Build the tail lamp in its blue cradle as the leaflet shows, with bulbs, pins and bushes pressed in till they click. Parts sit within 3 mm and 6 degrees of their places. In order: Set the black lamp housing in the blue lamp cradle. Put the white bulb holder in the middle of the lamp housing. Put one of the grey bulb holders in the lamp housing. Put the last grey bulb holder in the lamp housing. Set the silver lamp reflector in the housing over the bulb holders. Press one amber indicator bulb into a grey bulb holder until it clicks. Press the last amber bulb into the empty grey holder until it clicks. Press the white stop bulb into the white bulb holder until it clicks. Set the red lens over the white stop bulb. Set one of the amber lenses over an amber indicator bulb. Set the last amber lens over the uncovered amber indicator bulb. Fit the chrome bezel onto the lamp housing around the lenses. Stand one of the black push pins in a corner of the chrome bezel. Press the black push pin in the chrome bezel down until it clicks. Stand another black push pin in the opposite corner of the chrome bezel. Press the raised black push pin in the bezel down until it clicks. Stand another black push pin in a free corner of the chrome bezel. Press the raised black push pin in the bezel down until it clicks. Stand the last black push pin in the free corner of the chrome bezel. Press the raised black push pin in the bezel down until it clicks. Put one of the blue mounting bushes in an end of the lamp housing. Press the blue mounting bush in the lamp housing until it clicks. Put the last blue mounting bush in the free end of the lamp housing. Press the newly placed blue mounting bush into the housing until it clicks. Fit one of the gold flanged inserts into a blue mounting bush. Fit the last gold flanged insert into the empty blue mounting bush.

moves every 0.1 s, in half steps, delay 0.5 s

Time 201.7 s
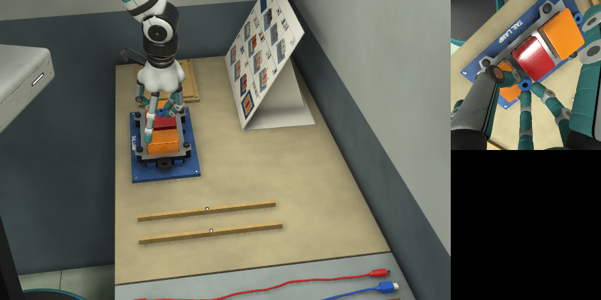C534 R457695574492597524600507503018t500483646i602467638m509513647r489515646l398467638e402553548

R498526492498504500500
hold
hold
hold
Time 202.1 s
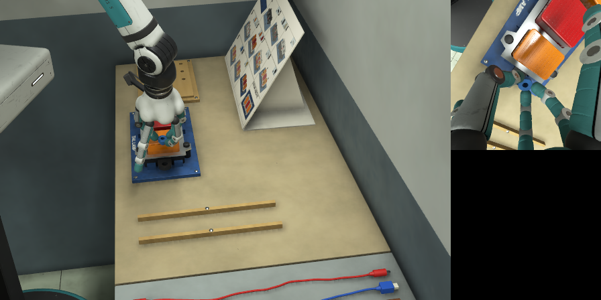C534 R458702557496596526599508486018t500483646i602467638m509513647r489515646l398467638e406555541

hold
R498512500
R498526500502500500500
R498528500
